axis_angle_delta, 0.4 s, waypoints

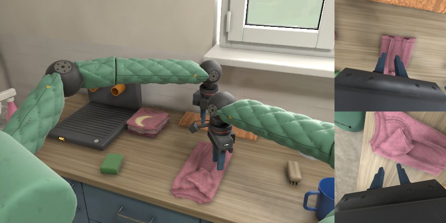R 697 -176 113, 0 0 -100, 82 57 0, 35. L 906 -72 132, 0 0 -100, -9 -100 0, 24. Camera -114 -372 744, 80 37 -47, 41 -91 -2

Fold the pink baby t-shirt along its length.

right position: 1.7 -1.5 0.4; rotation: 0.00 -0.01 -1.00 22.0; gripper: 3.2
left position: 0.1 1.4 -0.1; rotation: 0.01 0.01 1.00 9.1
